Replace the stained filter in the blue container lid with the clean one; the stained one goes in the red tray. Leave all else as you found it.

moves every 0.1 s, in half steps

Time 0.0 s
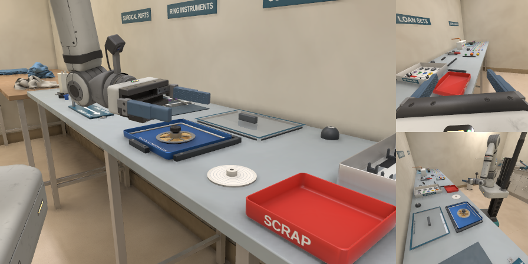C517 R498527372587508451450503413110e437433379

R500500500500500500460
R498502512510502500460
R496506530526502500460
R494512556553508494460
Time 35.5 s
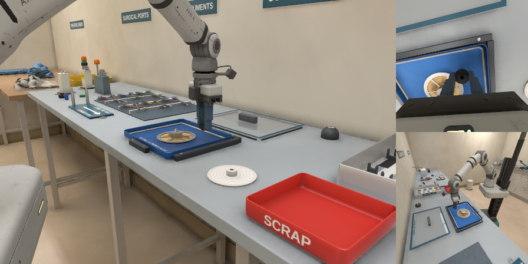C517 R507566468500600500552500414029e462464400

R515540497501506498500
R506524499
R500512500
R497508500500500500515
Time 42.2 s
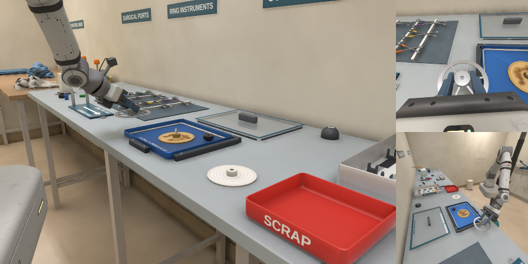C517 R444557507554559560575500433035e414454407

R423534559500484500500
R445550543500484500500
R470556525502486501500
R488546508502490501500
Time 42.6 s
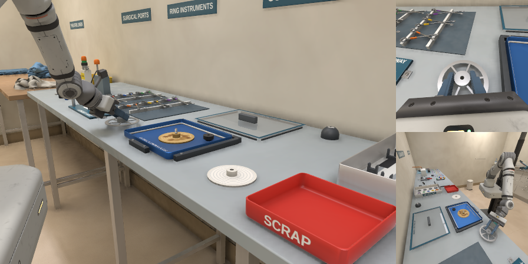C517 R433568515547559566581500442035e409464413

R496528502
R500512497
R501508498500500500512
hold
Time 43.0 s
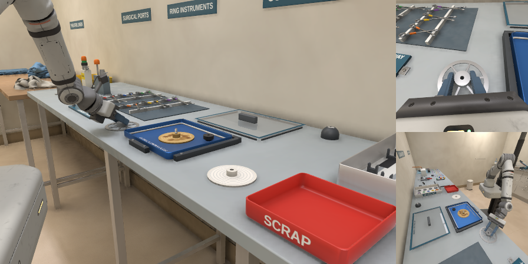C517 R433570515547559566582500442036e409466415

hold
hold
hold
hold
R500484500
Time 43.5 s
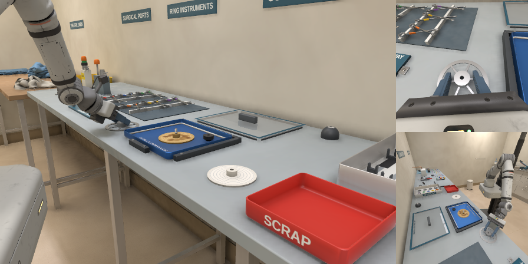C517 R433571515547559566582500442047e409466415

R501466498500502500490
R509448492500506500500
R522442482499512502500
R551448461498516503500
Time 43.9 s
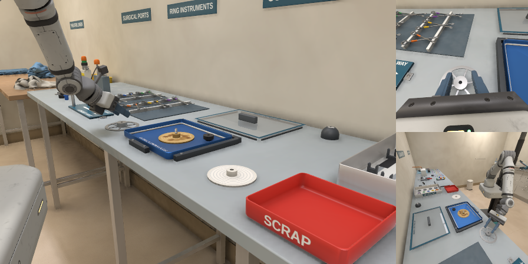C517 R435561513549559564579500439038e410460411

R576460443498516503500
R590476431496516502500
R592488430497514500500
R590498429499514502500
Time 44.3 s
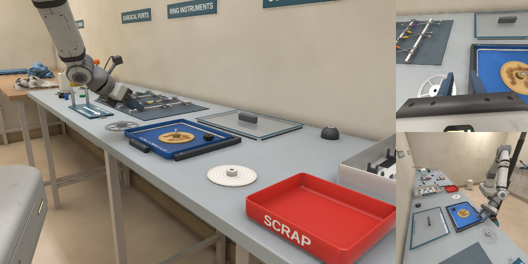C517 R453556500555561557572500431037e418451404

R593500428499514502500
R593500428498514503500
R590502429496514502500
R586504433497514500500
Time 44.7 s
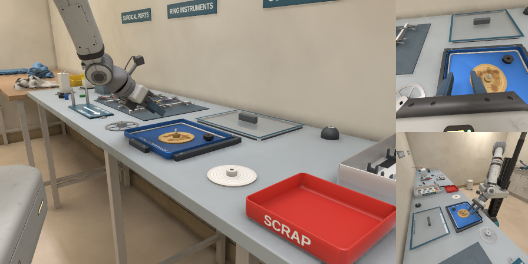C517 R472556485559563551565501424037e427446398

R579512440497514500500
R556520455499512502500
R532526472499510502500
R513520487
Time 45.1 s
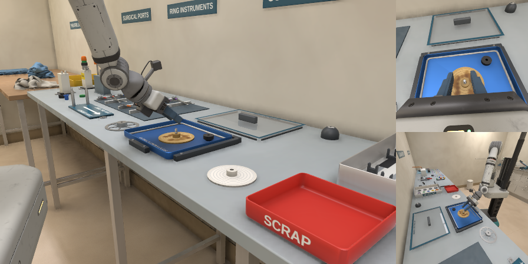C517 R484560475562564545558500419037e433446397

hold
R501500498500502500500
hold
hold
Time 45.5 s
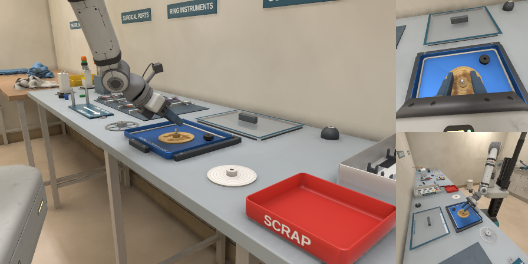C517 R485561475563564544557500418037e434447398

R502524501
R502546501
R502546501
R500528500
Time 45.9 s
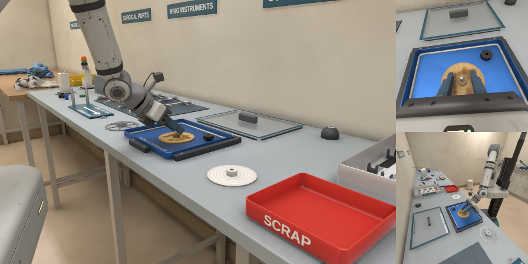C517 R485568475563564544557500418037e435451402

R498512499
R499508502
hold
hold
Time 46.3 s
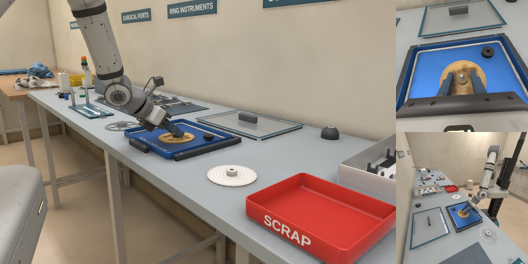C517 R485570475563564544557500418037e435453403

R500500500500500500481
hold
hold
R501498498
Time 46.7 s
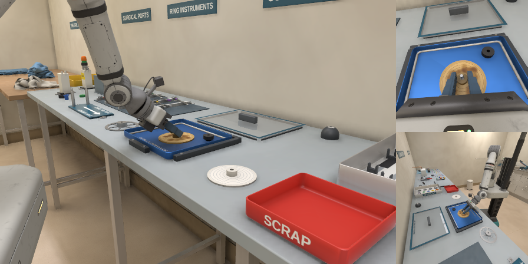C517 R485570475563564544557500418023e435453403

hold
hold
R500500500500500500494
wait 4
R500486500
